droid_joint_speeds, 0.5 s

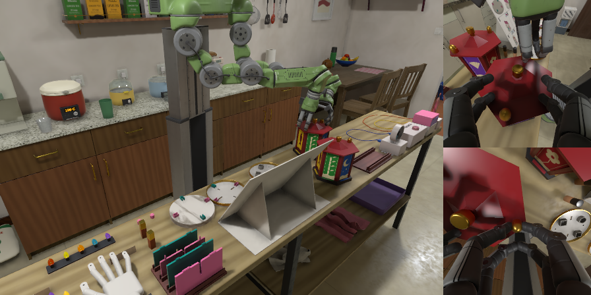R joints -38 33 48 13 51 -129 163, 492 142 173, -17 -4 -99, 20 -98 0, 11, tips 19 -13 146, 18 13 146, -18 6 143, -18 -5 142. L joints 31 9 60 19 108 -144 38, 521 251 180, 5 -82 -57, -100 -7 0, 80, tips 19 48 147, 18 -48 146, -18 -48 147, -18 48 147. Torso joints 832. Base. Camera 929 -1107 709, -53 71 -46, 80 60 0

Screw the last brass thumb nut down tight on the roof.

[-0.04, 0.03, -0.10, 0.11, -0.04, -0.13, -0.69, 0.85, 0.000, -0.031, 0.009, 0.000, 0.041, 0.014, 0.000, 0.032, 0.011, 0.000, -0.031, 0.011, 0.00, 0.00, 0.00, 0.00, 0.00, 0.00, 0.00, 0.37, 0.000, 0.000, 0.000, 0.000, 0.000, 0.000, 0.000, 0.000, 0.000, 0.000, 0.000, 0.000, 0.000, 0.000, 0.000, 0.000]
